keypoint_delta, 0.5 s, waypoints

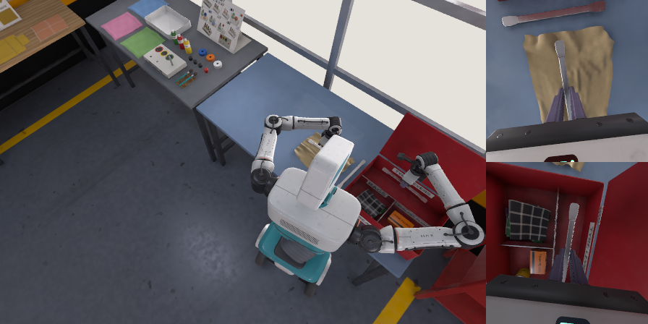R 667 1316 580, 8 99 7, 75 -11 65, 14. L 353 1443 848, 0 100 0, -73 0 -69, 13. Base. Camera 1489, -7 87 48, 100 8 0

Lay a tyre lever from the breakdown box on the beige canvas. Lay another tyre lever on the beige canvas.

R498495500510499508490502491 L502504503510501508491500490 B500500500
